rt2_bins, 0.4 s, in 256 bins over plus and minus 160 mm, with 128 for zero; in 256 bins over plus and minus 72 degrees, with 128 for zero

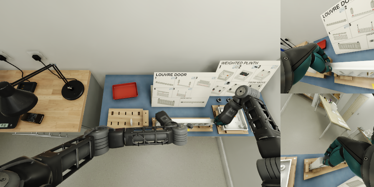R 481 -410 979, 1 1 -100, -94 33 -1, 14, tips 15 32 126, 20 62 127, 2 60 125, -10 43 56. L 389 -74 974, -1 0 -100, -72 -69 0, 14, tips 15 -31 126, 20 -61 126, 3 -60 126, -10 -43 56. Base. Head 16 67. Camera 216 16 1731, 38 10 -92, 27 -96 0

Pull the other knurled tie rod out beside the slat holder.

0 128 128 144 128 128 118 255 128 128 128 128 128 128 128 128 128 128 128 128 128 128 144 128 127 119 255 128 128 128 128 128 128 128 128 128 128 128 128 128 128 128 128 128
